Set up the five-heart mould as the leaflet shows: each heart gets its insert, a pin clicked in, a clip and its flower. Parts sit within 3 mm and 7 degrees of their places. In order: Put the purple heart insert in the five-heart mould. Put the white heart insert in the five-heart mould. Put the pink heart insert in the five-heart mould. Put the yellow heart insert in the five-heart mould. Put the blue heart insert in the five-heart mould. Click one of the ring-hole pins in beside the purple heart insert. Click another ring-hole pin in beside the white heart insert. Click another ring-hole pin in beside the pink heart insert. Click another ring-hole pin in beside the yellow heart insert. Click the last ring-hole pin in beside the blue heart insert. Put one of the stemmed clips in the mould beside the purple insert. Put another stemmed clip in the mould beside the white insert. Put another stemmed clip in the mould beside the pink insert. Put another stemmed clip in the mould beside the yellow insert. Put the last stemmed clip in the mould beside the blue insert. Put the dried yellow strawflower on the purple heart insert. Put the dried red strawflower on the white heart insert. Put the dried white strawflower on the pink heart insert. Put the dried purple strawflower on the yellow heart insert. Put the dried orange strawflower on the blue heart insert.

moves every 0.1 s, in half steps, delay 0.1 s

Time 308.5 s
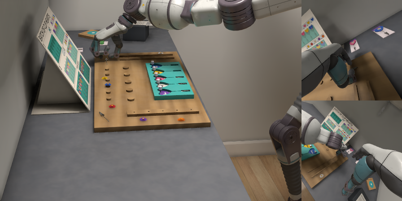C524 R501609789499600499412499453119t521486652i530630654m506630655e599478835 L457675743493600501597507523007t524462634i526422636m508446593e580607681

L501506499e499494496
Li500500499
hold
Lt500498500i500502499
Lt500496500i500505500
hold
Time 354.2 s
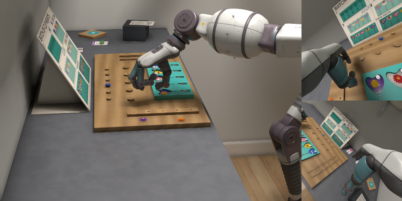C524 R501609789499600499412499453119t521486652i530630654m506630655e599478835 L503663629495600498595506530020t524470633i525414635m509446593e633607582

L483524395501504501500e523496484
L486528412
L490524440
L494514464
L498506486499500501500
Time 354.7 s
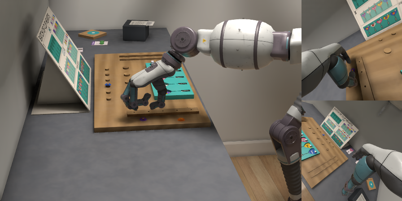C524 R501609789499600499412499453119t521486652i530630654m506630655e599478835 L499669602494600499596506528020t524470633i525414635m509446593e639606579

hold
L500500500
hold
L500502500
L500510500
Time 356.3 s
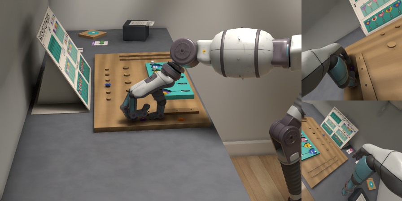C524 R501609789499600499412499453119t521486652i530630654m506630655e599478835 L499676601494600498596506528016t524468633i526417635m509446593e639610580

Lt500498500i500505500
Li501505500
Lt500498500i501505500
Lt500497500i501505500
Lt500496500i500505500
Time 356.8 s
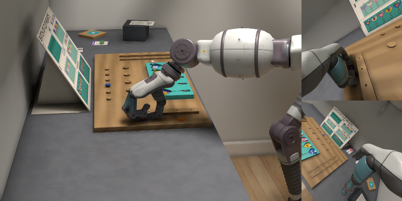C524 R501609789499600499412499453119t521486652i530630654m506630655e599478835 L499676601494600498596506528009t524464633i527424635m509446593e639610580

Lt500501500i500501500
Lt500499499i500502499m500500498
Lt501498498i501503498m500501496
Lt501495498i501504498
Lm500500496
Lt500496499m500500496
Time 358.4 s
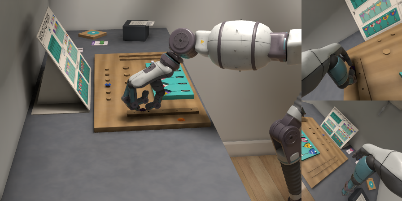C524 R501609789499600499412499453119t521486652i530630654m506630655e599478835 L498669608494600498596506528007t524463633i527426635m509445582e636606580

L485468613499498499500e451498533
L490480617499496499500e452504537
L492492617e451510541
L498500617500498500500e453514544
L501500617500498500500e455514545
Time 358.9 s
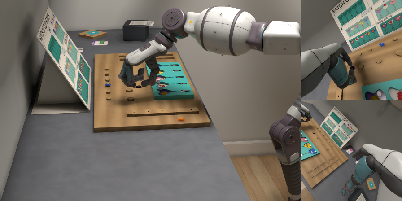C524 R501609789500600500412499453119t521486652i530630654m506630655e599478835 L494662638494600498595506531007t524463633i527426635m509445582e623607589

L507500618500498500500e455514548
L512502618e456514550
L519500617500498500500e458514551
L526502615499496499500e460516551
L535506613e466520551
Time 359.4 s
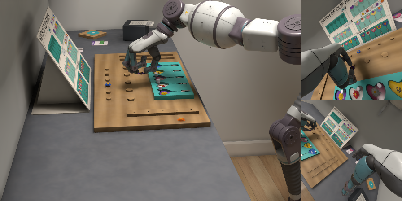C524 R501609789500600500412499453119t521486652i530630654m506630655e599478835 L497662673494600498594507533007t524463633i527426635m509445582e609612605

L542510606500498500500e472522549
L546520589500498500500e482524539
L545528568501498499500e491526531
L536522543501498499500e497520520
L525514523
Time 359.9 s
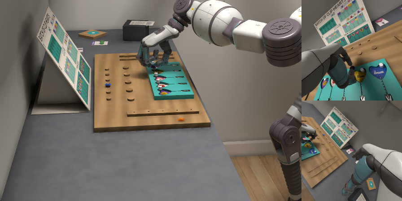C524 R501609790499600499412499453119t521486652i530630654m506630655e599478835 L508667698494600498593506536007t524463633i527426635m509445582e605619614

L512506510
hold
hold
hold
L500506500
L499512499
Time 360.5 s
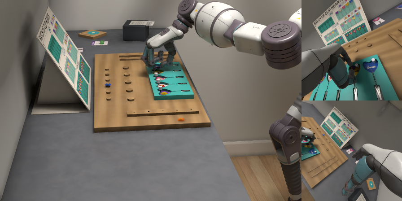C524 R501609789499600499412499453119t521486652i530630654m506630655e599478835 L510668700494600498593506536007t524463633i527426635m509445582e605620615

L499516499
L499514499
L500512500
L500508500
hold
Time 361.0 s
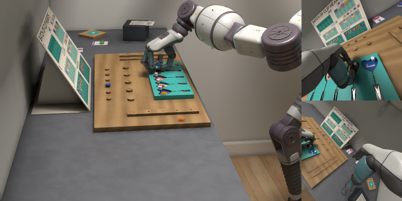C524 R501609789499600499412499453119t521486652i530630654m506630655e599478835 L510672699494600498593506536007t524463633i527426635m509445582e606622615

hold
hold
Lt500498499i500502499
L500498500t501500500i500501500
Lt500501500i500499500
hold
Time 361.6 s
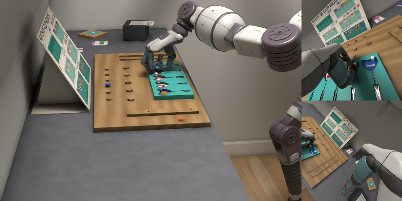C524 R501609789499600499412499453119t521486652i530630654m506630655e599478835 L510672699494600498593506536007t524463633i527426635m509445582e606622615

Lt500502500i500498500
Lt500504500i499493500m500501505
Lt500502500m500500507
Lm500500508
L500498500i499497500m500500506
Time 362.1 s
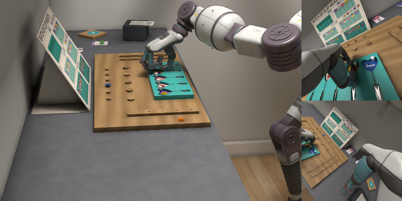C524 R501609789499600499412499453119t521486652i530630654m506630655e599478835 L510672699494600498593506536014t524467633i526419635m509446589e606622615

L500492500t500503500i499495500
L500484497t500504500
L503476486m500500501e500482486
L507470469
L510466441
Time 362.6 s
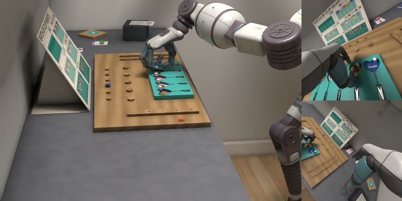C524 R501609790499600499412499453119t521486652i530630654m506630655e599478835 L511667696494600498593506536020t524470633i525414635m509446592e607618612

L515470417499502499500e540476437
L518482400e553476425
L517494390500504500500e564482423
L520502387e571486424
L520498387500502500500e574482430
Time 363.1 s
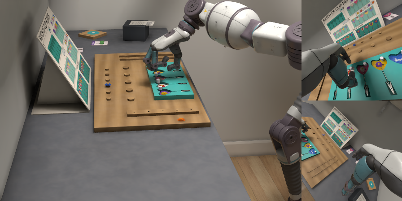C524 R501609789499600499412499453119t521486652i530630654m506630655e599478835 L516662669494600497594507533020t524470633i525414635m509446593e622613593

L520502387501502499500e574482436
L520502387501502499500e575482440
L520500387500504500500e575482446
L519498389e578480448
L520500387500502500500e573478455
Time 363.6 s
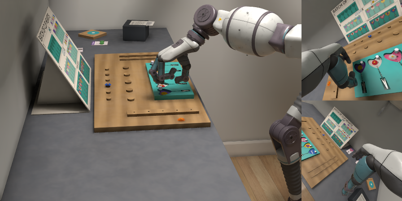C524 R501609789499600499412499453119t521486652i530630654m506630655e599478835 L521662638494600498595506531020t524470633i525414635m509446593e643608577

L520502387500502500500e572478460
L520508387501502499500e570480464
L520516390501502499500e567484469
L515522403501502501500e556490478
L512530420e546496484
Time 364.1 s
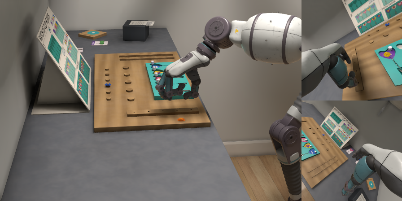C524 R501609789499600499412499453119t521486652i530630654m506630655e599478835 L527666609494600498596506529020t524470633i525414635m509446593e660603568

L511526445500502500500
L507516466
hold
L500502497
hold
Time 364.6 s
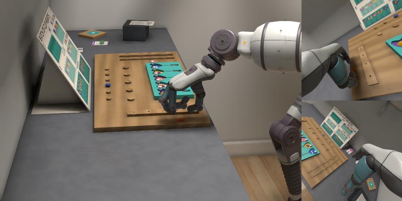C524 R501609789499600499412499453119t521486652i530630654m506630655e599478835 L529670600494600499596506528020t524470633i525414635m509446593e665603567

hold
L499508499
L499518499
L499524499
L500524500
L500520500
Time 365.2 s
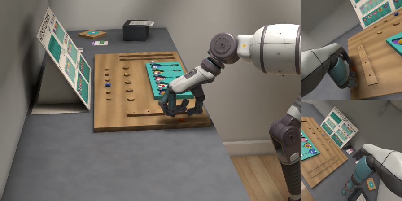C524 R501609789499600499412499453119t521486652i530630654m506630655e599478835 L528673600494600499596506528020t524470633i525414635m509446593e665605568

L500514500
L500506500499500501500
hold
hold
Lt500498500i500502500
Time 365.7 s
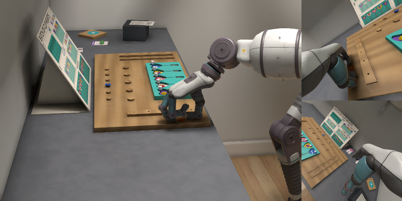C524 R501609789499600499412499453119t521486652i530630654m506630655e599478835 L528676600494600498596506528020t524470633i525414635m509446593e665606568

Lt500495500i501505500
Li501505500
Li501505500
Lt500498500i500505500
Lt500498500i500505500
Lt500498500i500505500
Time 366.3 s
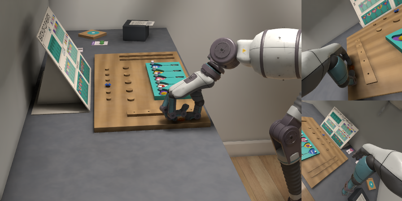C524 R501609789499600499412499453119t521486652i530630654m506630655e599478835 L528676600494600498596507528011t524465633i526421635m509446593e665606568

Lt500497500i501505500
Lt500497500i501505500
Lt500500499i500501499
Lt500498499i500503498m500500497
Lm500501496
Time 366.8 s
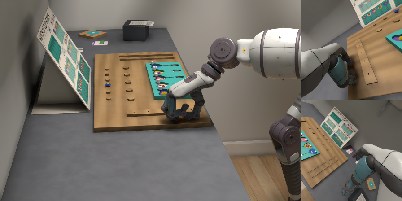C524 R501609789499600499412499453119t521486652i530630654m506630655e599478835 L528676600494600498596507528007t524464633i527426636m509446593e665606568

Lt500496499i500503499m500500496
Li501504499m500500496
Lm500500496
Lm500500496
hold
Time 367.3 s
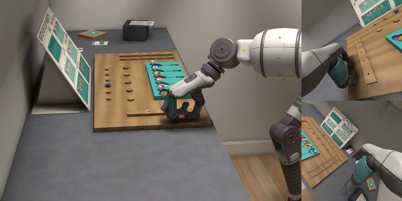C524 R501609789499600499412499453119t521486652i530630654m506630655e599478835 L529676600494600498596507528006t524463633i527426636m509446586e665606568

Lm500500497
L500494500
L499484501t501496499m500499498
L487472510
L473464520
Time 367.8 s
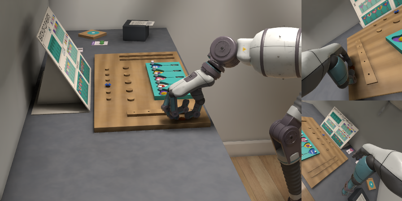C524 R501609789499600499412499453119t521486652i530630654m506630655e599478835 L528673600494600498596507528007t524463633i527426636m509446582e664605568

L454462541500498500500e444488514
L439464561e426492523
L428464579499498499500e411498534
L429468591499498499500e407502541
L435478600500498500500e410506547
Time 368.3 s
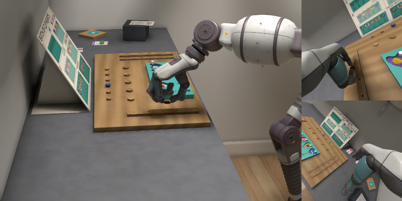C524 R501609789499600500412499453119t521486652i530630654m506630655e599478835 L513663616494600498595506529007t524463633i527426636m509445581e644604575

L445492605500498500500e415512553
L452498609499498501500e418514556
L457500612499498501500e423514559
L464502614500498500500e428514560
L470498617500498500500e432510562
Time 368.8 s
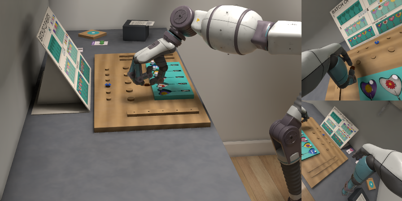C524 R501609789499600500412499453119t521486652i530630654m506630655e599478835 L499662645494600498595506531007t524463633i527426636m509445581e622607591

L478500617499498501500e436512566
L482498618499498501500e440510568
L491500619500498500500e443512568
L499502619500498500500e449512568
L508500619499498501500e453512567
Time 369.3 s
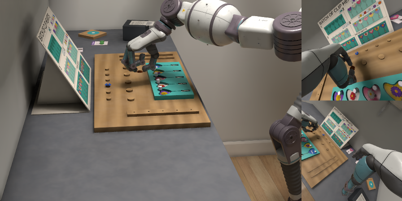C524 R501609789500600500412499453119t521486652i530630654m506630655e599478835 L494662677495600498594506533007t524463633i527426636m509445581e605611609

L516500619500498500500e457512568
L529508615500498500500e466518566
L538512607500498500500e471518560
L548524589500498500500e485526548
L549528566e495528532
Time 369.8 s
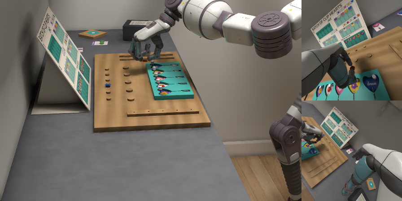C524 R501609790500600500412499453119t521486652i530630654m506630655e599478835 L501664708494600498593506535007t524463633i527426636m509445581e597616625

L538522541e501520518
L528516521e503514509
L513506507e500504503
L506504503
hold
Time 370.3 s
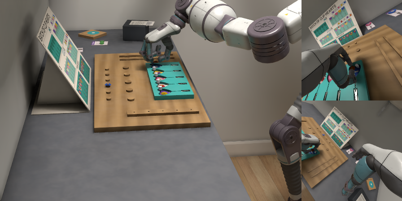C524 R501609789499600499412499453119t521486652i530630654m506630655e599478835 L508668716494600498593506536007t524463633i527426636m509445581e597619627

hold
L499504499
L499510499500498500500
L499514499
L499514499
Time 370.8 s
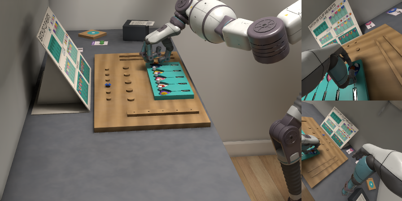C524 R501609789499600499412499453119t521486652i530630654m506630655e599478835 L508670716494600498593506536007t524463633i527426636m509445581e597620628

L499512499
L501510499
hold
hold
hold
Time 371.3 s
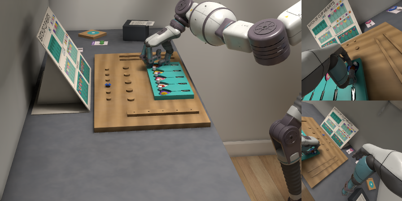C524 R501609789499600499412499453119t521486652i530630654m506630655e599478835 L508672716494600498593506536007t524463633i527426636m509445581e598621628

L499498501t500498499i500502499
Lt499500500i500501500
L500498500t500501500i500499500
hold
Lt501502500i500498500m500500501
Lt500504500i499493500m500501505
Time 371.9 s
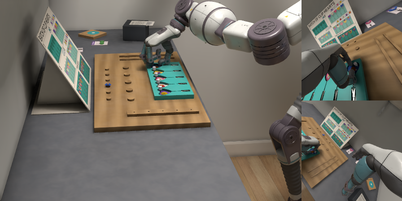C524 R501609789499600499412499453119t521486652i530630654m506630655e599478835 L508672716494600498593506536008t524464633i527425636m509445581e598621628

Lm500500507
Lt500501500m500500508
L500498497t500499500m500500506
L500490489
L499476476t500501500i500498499m500500502
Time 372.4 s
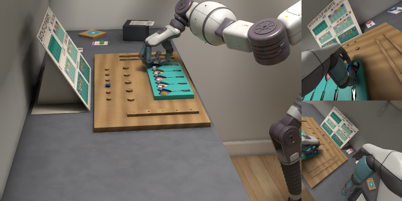C524 R501609789499600499412499453119t521486652i530630654m506630655e599478835 L508671715494600498593506536013t524466633i526419636m509446592e598621627

L501456458500498497500t500505500i499494499e507472466
L503440439500496497500t500508501i499491500e510462452
L502426424501496499500t499510502i498490502e516460441
L502422418t496510508i497490508e522460438
L501418414500496497500t496510512i497490512e523454440
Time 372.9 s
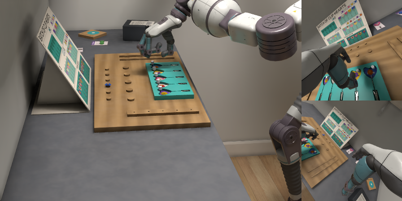C524 R501609789500600499412499453119t521486652i530630654m506630655e599478835 L509654698495600498592505538031t523477637i524406639m509446593e602611614

L502420415t498509514i497490515e523454443
L502422415500496497500t500510511i499495510e526456446
L502424415500496497500t503508507i500494506e527458450
L502424415500496497500e528456451
L502430415500496497500t503502501e528460454
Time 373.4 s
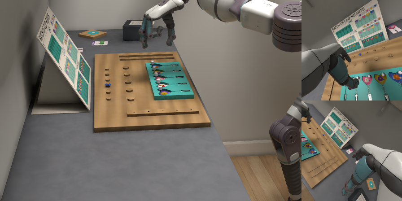C524 R501609789500600499412499453119t521486652i530630654m506630655e599478835 L510633675497600499591503542051t523491653i521393655m509446593e609600599

L501428417501496499500i500499500e530460456
L501432417500496497500t498501500e531464460
L502434415500496497500e532462461
L502438415501496499500e534464463
L502442415501496499500e534470466
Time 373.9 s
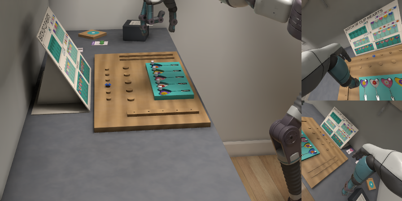C524 R501609789500600499412499453119t521486652i530630654m506630655e599478835 L511614652498600500589502545053t522492653i521392655m509446593e618589588

L502446418e529468470
L502456426500496497500
L500468439
L500480459
L501490475
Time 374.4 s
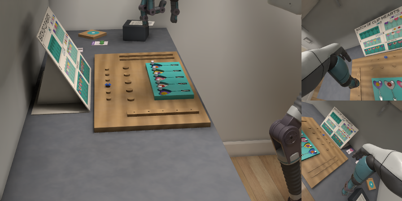C524 R501609789499600499412499453119t521486652i530630654m506630655e600478835 L512603634500600500588500547053t522492654i521392655m509446593e625584581

L500496489
hold
hold
hold
hold
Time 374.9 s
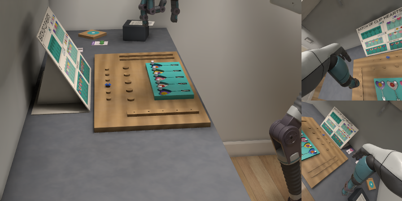C524 R501609789499600499412499453119t521486652i530630654m506630655e599478835 L512603632500600500588500547053t522492654i521392655m509446593e626584581

hold
hold
hold
hold
hold
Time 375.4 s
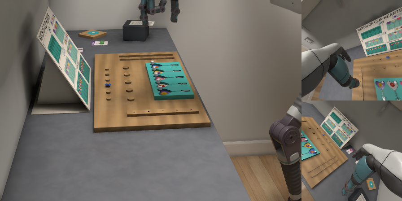C524 R501609789499600499412499453119t521486652i530630654m506630655e599478835 L512603632500600500588500547053t522492654i521392655m509446593e626584581

done
